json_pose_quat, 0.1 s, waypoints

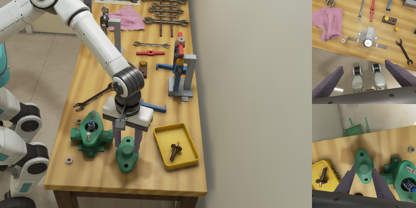R 435 -532 54, 0 0 -100, -77 64 0, 49. L 441 -4 237, 0 0 -100, 0 -100 0, 128. Base. Camera 249 -1085 863, 30 62 -73, 93 -36 7
{"right": {"position": [0.435, -0.532, 0.054], "rotation": [0.001, 0.425, -0.905, -0.001], "gripper": 0.049}, "left": {"position": [0.441, -0.004, 0.237], "rotation": [0.001, 1.000, 0.001, 0.001], "gripper": 0.128}, "base": [0.000, 0.000, 0.000]}

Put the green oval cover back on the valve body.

{"right": {"position": [0.435, -0.532, 0.036], "rotation": [-0.003, 0.423, -0.906, -0.001]}}
